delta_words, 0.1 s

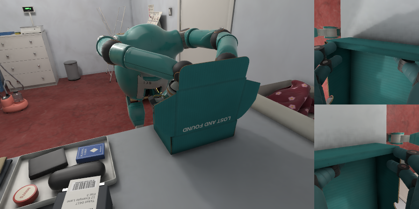R 2 387 621, -30 90 31, -30 -40 87, 71, tips 0 -43 145, 12 49 145, -12 41 147. L 225 384 688, 5 92 39, 36 35 -87, 88, tips 0 53 146, 12 -56 146, -12 -49 147. Base. Camera 1238, -2 46 89, 100 4 0

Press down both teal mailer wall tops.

R right 3 away 2 ccw 7 tipleft 1 close 2t500500501i500494502m500502500 L left 2 down 1 near 3 cw 7 tipright 1 close 9t500498500i500514502m500500500
